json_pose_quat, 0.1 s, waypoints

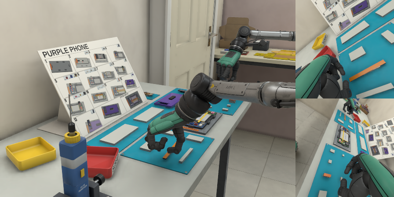R 512 -285 930, 0 0 -100, 29 96 0, 5, tips 18 32 106, 18 61 108, 6 43 74, -10 40 66, -21 39 60. L 522 307 876, 0 0 -100, -99 -15 0, 6, tips 18 -32 106, 18 -62 108, 7 -44 74, -10 -40 66, -21 -39 60. Base. Camera 216 945 1263, 46 -83 -31, -87 -49 1
{"right": {"position": [0.512, -0.285, 0.930], "rotation": [0.001, -0.144, -0.990, -0.002], "gripper": 0.005, "thumb": [0.018, 0.032, 0.106], "index": [0.018, 0.061, 0.108], "middle": [0.006, 0.043, 0.074], "ring": [-0.010, 0.040, 0.066], "little": [-0.021, 0.039, 0.060]}, "left": {"position": [0.522, 0.307, 0.876], "rotation": [0.002, -0.758, 0.652, 0.002], "gripper": 0.006, "thumb": [0.018, -0.032, 0.106], "index": [0.018, -0.062, 0.108], "middle": [0.007, -0.044, 0.074], "ring": [-0.010, -0.040, 0.066], "little": [-0.021, -0.039, 0.060]}, "base": [0.000, 0.000, 0.000]}

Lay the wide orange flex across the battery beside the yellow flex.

{"right": {"position": [0.511, -0.316, 0.927], "rotation": [0.003, -0.010, -1.000, -0.001], "thumb": [0.018, 0.033, 0.107], "ring": [-0.010, 0.040, 0.065]}, "left": {"position": [0.522, 0.304, 0.868], "rotation": [-0.002, -0.758, 0.652, -0.001], "thumb": [0.018, -0.032, 0.107], "middle": [0.007, -0.043, 0.073], "ring": [-0.010, -0.041, 0.066]}}
